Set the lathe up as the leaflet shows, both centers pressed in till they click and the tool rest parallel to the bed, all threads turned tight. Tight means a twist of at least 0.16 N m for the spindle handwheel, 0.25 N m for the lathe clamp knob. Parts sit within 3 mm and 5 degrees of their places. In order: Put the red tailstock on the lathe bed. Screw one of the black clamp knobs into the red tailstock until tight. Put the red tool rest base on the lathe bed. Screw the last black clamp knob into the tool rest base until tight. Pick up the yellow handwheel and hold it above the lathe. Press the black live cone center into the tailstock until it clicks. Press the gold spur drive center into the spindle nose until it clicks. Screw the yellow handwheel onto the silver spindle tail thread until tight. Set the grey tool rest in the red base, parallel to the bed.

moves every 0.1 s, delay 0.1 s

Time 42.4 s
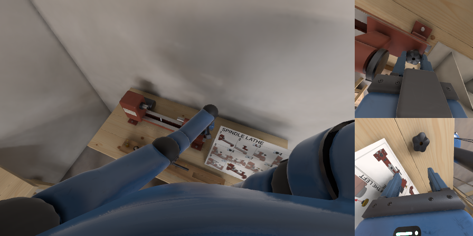C560 R615725267481598494443485419070e549654253 L537710347496600502597504477040e490624289

L499500500497554501500
L499500500497554501500
L499500500497554501500
L499500500497554501500
L499500500497553501500
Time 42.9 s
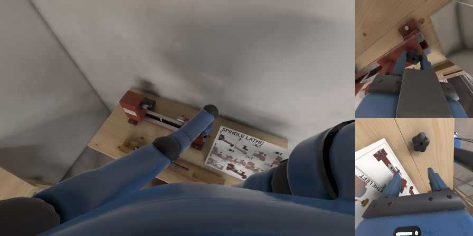C560 R615725267481598494443485419070e549654253 L537710347496600502532503405040e490624289

L499499500497553501500
L499499499497554501500
L499499499497554501500
L499499499497554502500
L499499499497554502500
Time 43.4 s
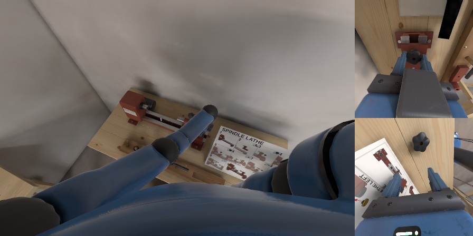C560 R615725267481598494443485419070e549654253 L537710347497600502436500423039e490625288

L499499499497553502500
L499499499497554503500
L499499499498554503500
L499499499498554503500
L499499499499542503500
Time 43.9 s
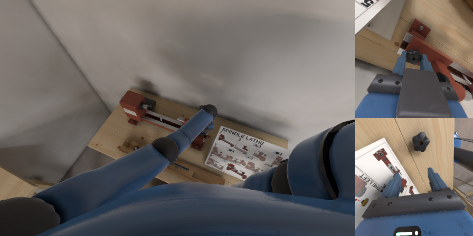C560 R615725267482598494443485419070e549654253 L538710346498600502401498514039e490625288

L499499499500520503500
L499499499500505502500
hold
hold
L499499499501500501512
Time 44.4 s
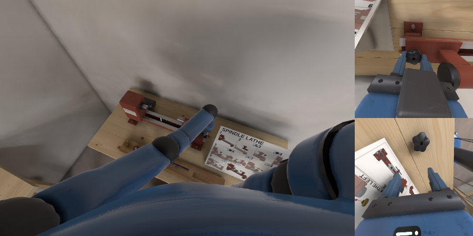C560 R615725267482598494443485419070e549654253 L538710346497600501413497550039e490624289

hold
hold
hold
hold
hold
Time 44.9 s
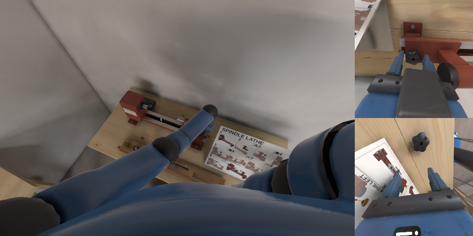C560 R615725267482598494443485419070e549654253 L537710346496600502413496550051e490624289

L500500501501487501500
L500500501501466500500
L500500500502452499500
L500500500503447499500
L500499500503446499500
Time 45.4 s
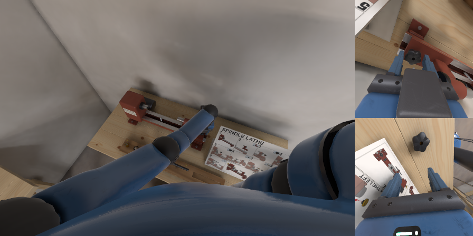C560 R615725267481598494443485419070e549654253 L537710346496600502400496499051e490624289

L500499500502446499500
L499500499502446499500
L500500500502447500500
L500500500502447500500
L500499500503446499500
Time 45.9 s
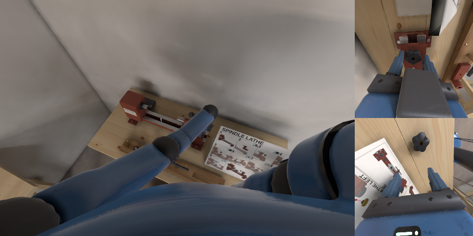C560 R615725267482598494443485419070e549654253 L537710347495600501449499414051e491624289

L499500499503446499500
L500500500502447499500
L500499500502447499500
L500499500502446499500
L500500500503446499500
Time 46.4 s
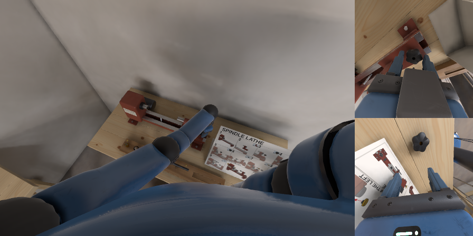C560 R615725267482598494443485419070e549654253 L537710346496600502546503411051e491624289

L500500500503446499500
L500500499502447499500
L500500500502447499500
L500500500502458500500
L500499500501480500500
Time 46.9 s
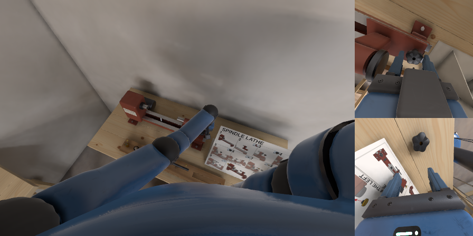C560 R615725267482598494443485419070e549654253 L537710347496600502599505491051e490624289

L500499500
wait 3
L500500500
hold
L501500500
hold
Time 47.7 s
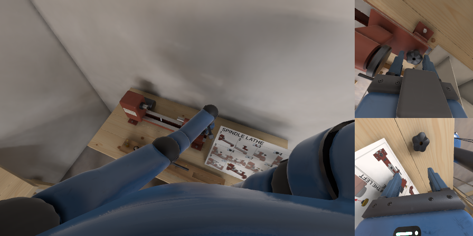C560 R615725267482598494443485419070e549654253 L537710347496600502600504500051e490624289

L500500500
hold
L500500500500500500460
L500500500500500500460
L500499500500500500460
hold
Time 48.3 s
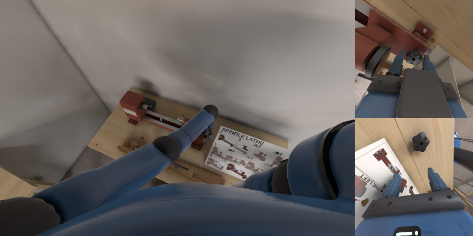C560 R615725267482598494443485419070e549654253 L538711347496600502600504500047e491623289

L499500499500500500460
hold
L499500500499503500500
L500500500499522500500
L500500500498543501500
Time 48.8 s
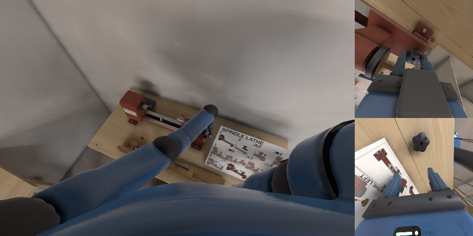C560 R615725267482598494443485419070e549654253 L537711347496600502600505494040e491623289

L499500499497552501500
L499500499497553501500
L499500499497553501500
L499500500497554501500
L499500500497554501500
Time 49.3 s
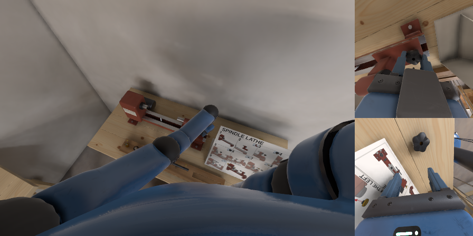C560 R615725267481598494443485419070e548654253 L537711347495600502551504414040e491624289

L499500500497554501500
L499500500496553501500
L499500500496553501500
L500499500497554501500
L500499499497554501500
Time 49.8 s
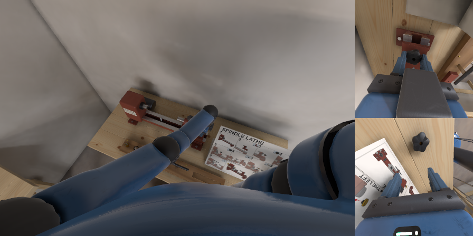C560 R615725267482598494443485419070e549654253 L538711347496600502453500411040e491624289

L500499499497554502500
L499499499497554502500
L499499500497554502500
L499499500498554503500
L499499500498553503500
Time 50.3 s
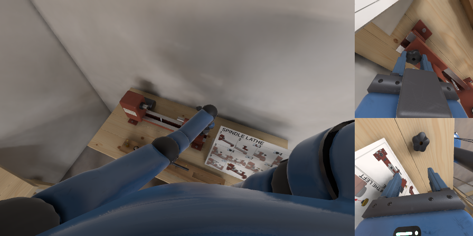C560 R615725267482598494443485419070e549654253 L538711347497600501400498494039e490624289

L499499500498550503500
L499499500499532502500
hold
hold
L499499500501500501500
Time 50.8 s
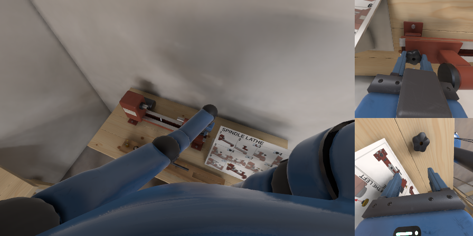C560 R615725267481598494443485419070e549654253 L537711347497600501413497550039e490623290

hold
hold
L499499500501500501512
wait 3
L500500499501496501500
L500500499501477500500
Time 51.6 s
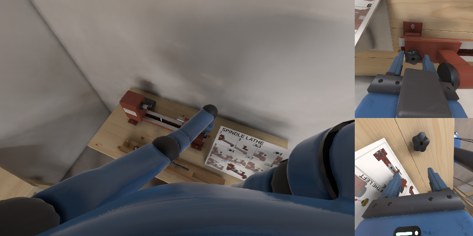C560 R615725267482598494443485419070e549654253 L537711347496600502413496550051e491624289

L501500500502458500500
L500500500502449500500
L500499500503447499500
L499500499503446499500
L500500499502446499500
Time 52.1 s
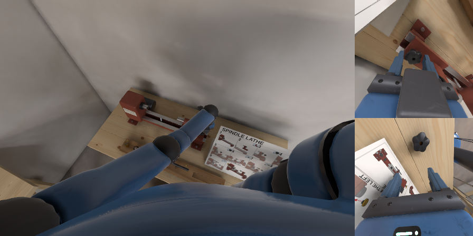C560 R615725267481598494443485419070e549654253 L537711347495600502402496478051e491623289

L500499500502446499500
L500499501503446499500
L500500500503447499500
L500500500502446499500
L500500500502446499500
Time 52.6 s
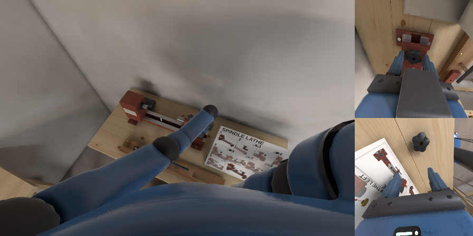C560 R615725267482598494443485419070e549654253 L537711347496600502467501406051e490624289

L500500500502447499500
L500500499502447499500
L500499500502446500500
L500499500502446500500
L500499500503447499500
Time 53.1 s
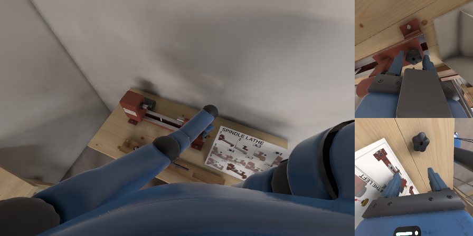C560 R615725267482598494443485419070e549654253 L537711347495600501563504423051e491623290

L499501499503447499500
L499500499502450499500
L500499500501469499500
L500500501501489500500
hold
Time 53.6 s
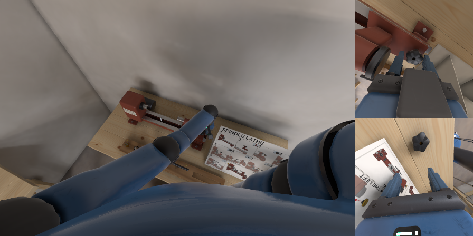C560 R615725267482598494443485419070e549654253 L537711346496600502600504499051e491624289

hold
L500499499500500500460
L500499499500500500460
L500500500499500500460
L500500500
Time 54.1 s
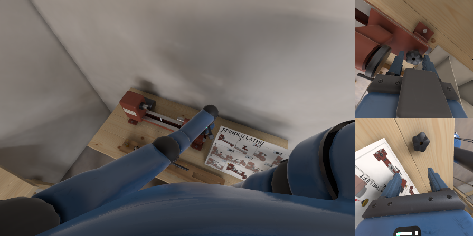C560 R615725267482598494443485419070e549654253 L537711346495600502600505501051e491624289

L500500500500500500460
L499500500500500500490
L499500500500504500490
L499500500499523500490
L499500500498543501500
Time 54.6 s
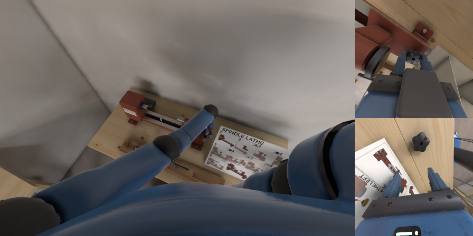C560 R615725267481598494443485419070e549654253 L537711347496600501600504498040e491623290

L499500500498552501500
L499500500498553501500
L499500500497554501500
L499500500497554501500
L499500500497554501500
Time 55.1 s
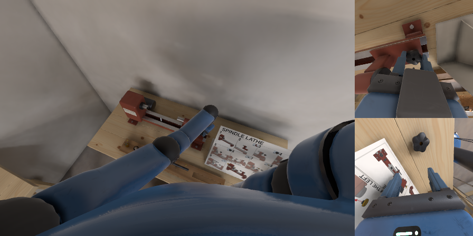C560 R615725267481598495443485419070e549654253 L537711347495600502559505419040e491623289

L499500500497554501500
L499500500497553501500
L499500500496553501500
L499500500496554502500
L500499500497554502500
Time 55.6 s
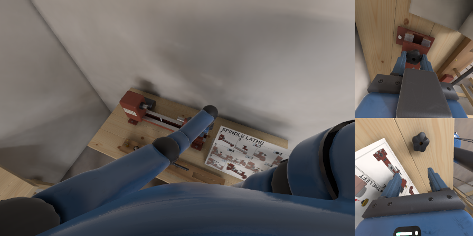C560 R615725267482598495443485419070e549654253 L538711347496600502463501407040e490624289

L500499499497554502500
L500499499497554502500
L499499499497554502500
L499499499497554503500
L499499499498554503500
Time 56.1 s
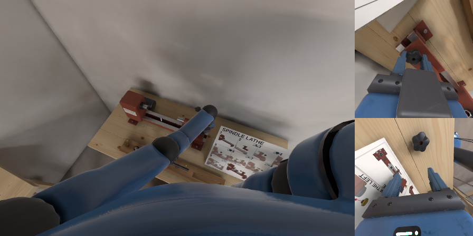C560 R615725267482598494443485419070e549654253 L538711347497600502401498484040e490624289

L499499499498550502500
L499499499499531502500
hold
hold
hold
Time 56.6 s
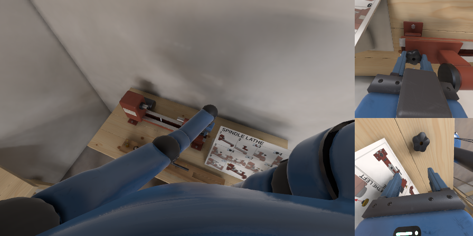C560 R615725267481598494443485419070e549654253 L537711346496600501413496550040e491623289

L499499499501500501511
hold
hold
hold
hold
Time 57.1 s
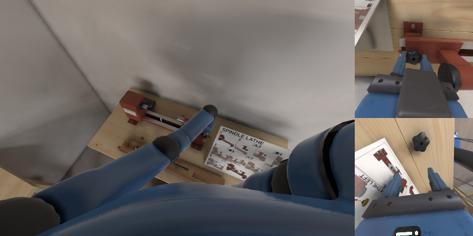C560 R615725267481598494443485419070e549654253 L537711346496600501413496550045e490623289

L500499500
L500500501501488500500
L500500501501466500500
L500500500502452500500
L500499500503447499500
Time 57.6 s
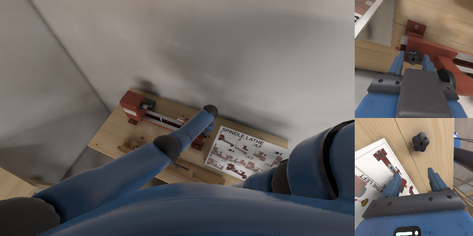C560 R615725267482598494443485419070e549654253 L537711347495600501402495518051e491623290

L500500499503446499500
L499500499502446499500
L500499500502447499500
L500500500502447499500
L500500500503446500500
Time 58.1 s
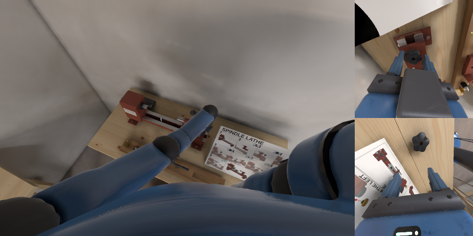C560 R615725267482598494443485419070e549654253 L537711347496600502432498426051e491623290

L500500500503446500500
L500499500502446499500
L500499499502447499500
L500500500502447499500
L500500500503446499500
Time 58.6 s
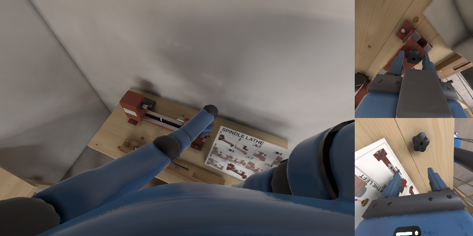C560 R615725267482598494443485419070e549654253 L538711347495600502527503404051e491623290

L500500500503446499500
L500500499502447499500
L500499500502446499500
L500499500502446499500
L499500500502459500500
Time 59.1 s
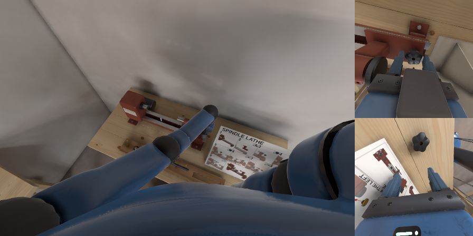C560 R615725267482598494443485419070e549654253 L538711347496600502596505473051e491623290

L499500500501480500500
hold
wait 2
L500500500500500500460
L500500500500500500460
L500500500500500500460
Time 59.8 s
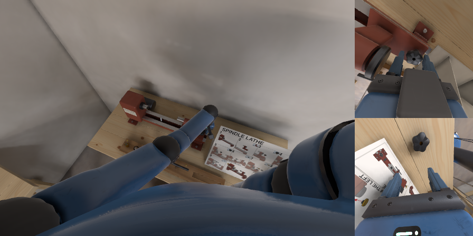C560 R615725267482598494443485419070e549654253 L537711347496600502600504501051e491623290

hold
L500499500500501500460
L499499500500501500490
L499499500500512500490
L499499500499533501490
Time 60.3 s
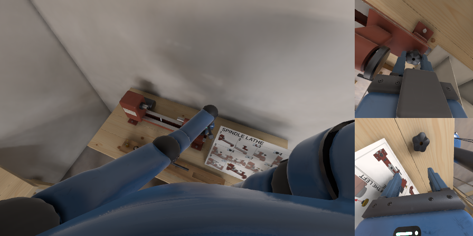C560 R615725267481598494443485419070e549654253 L537711347496600502600504500041e491623289

L499500500498548501500
L499500500497553501500
L499500500497554501500
L499500500497554501500
L499500500497554501500
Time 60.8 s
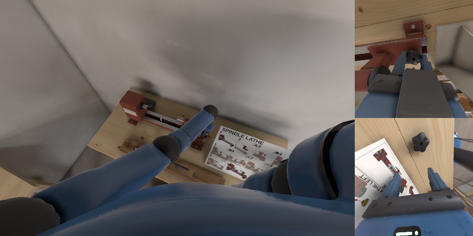C560 R615725267482598495443485419070e549654253 L537711347496600502567504426041e491623290

L499499500497554501500
L499499500497554501500
L499499500497553501500
L499499500497553501500
L499499500497554502500
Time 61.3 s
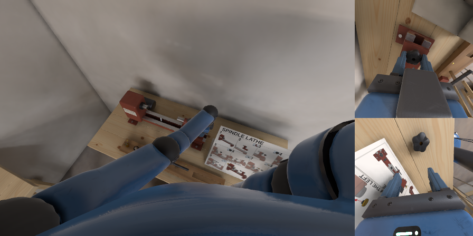C560 R615725267481598494443485419070e549654253 L537711347496600503472501404040e490624289

L499499500497554502500
L499499500497554502500
L499499500497554503500
L499499500497554503500
L499499500497554503500
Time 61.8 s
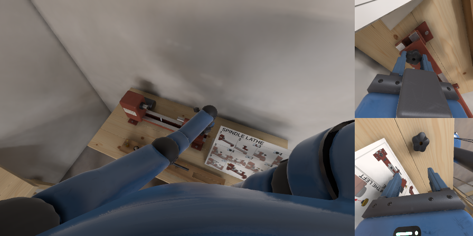C560 R615725267482598494443485419070e549654253 L538711347497600502404498474040e490624289

L499499500498554503500
L499499500499541502500
L499499500500520502500
hold
hold
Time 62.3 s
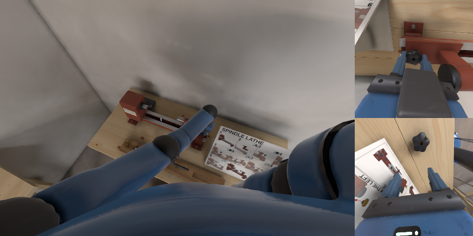C560 R615725267481598494443485419070e549654253 L537711347497600501413497550040e491623290

L499499500501500501511
hold
hold
hold
L500500499501496501500
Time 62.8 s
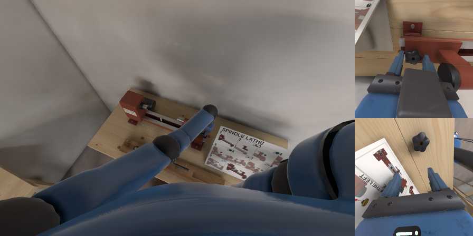C560 R615725267482598494443485419070e549654253 L537711347496600501414496550051e491623290

L500500499501477500500
L500500500502457499500
L500500500502448499500
L500500500502447500500
L500500500503446500500
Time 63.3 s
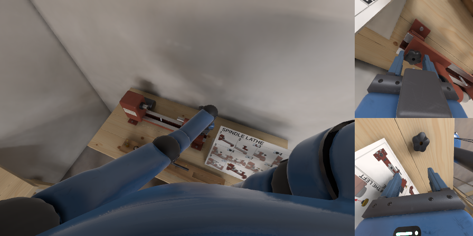C560 R615725267482598494443485419070e549654253 L537711347496600501401496488051e491623290

L500499500503446499500
L500500499502447499500
L500500500502447499500
L500499500503446499500
L500499500503446499500
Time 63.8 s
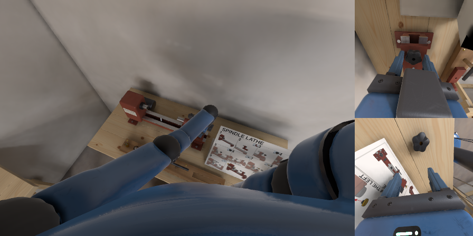C560 R615725267482598494443485419070e549654253 L538711347496600502458500409051e491623290

L500500499502447499500
L500500500502447499500
L500500500502446500500
L500499500502446500500
L500499500503446499500
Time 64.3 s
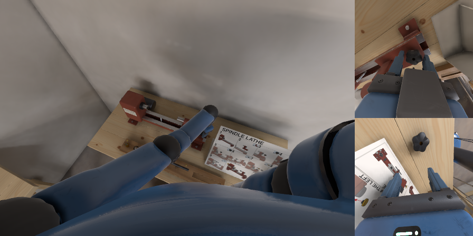C560 R615725267482598494443485419070e549654253 L538711347495600502555504417051e491623290

L499500500503447499500
L499500499502447499500
L500500500502450499500
L500500500501469499500
L500500500501489500500
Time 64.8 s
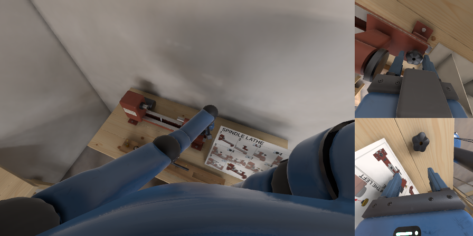C560 R615725267482598494443485419070e549654253 L537711347496600502600505496051e491623290

hold
L500500500500500500500
hold
L500499500
hold
hold
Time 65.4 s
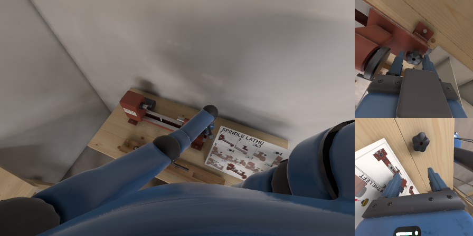C560 R615725267482598494443485419070e549654253 L537711347496600502600504501051e491623290

L500500500500500500460
L500500500500500500460
L500499500500500500460
hold
L500500499500500500460
L499500499500500500490
L499500499500504500490
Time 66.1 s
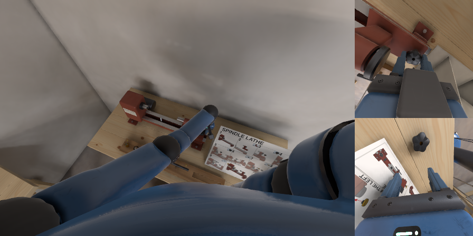C560 R615725267482598494443485419070e549654253 L538711347496600502600504501041e491623290

L499500499499523500490
L499500499498543501500
L499500499497552501500
L499500499497554501500
L499500499497554501500
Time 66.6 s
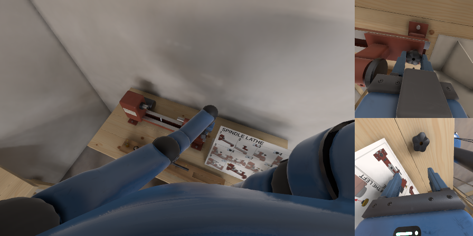C560 R615725267482598494443485419070e549654253 L538711347496600502586505449041e491623289

L499500500497554501500
L499500500497554501500
L499500500497554501500
L499500500497553501500
L499500500496553502500
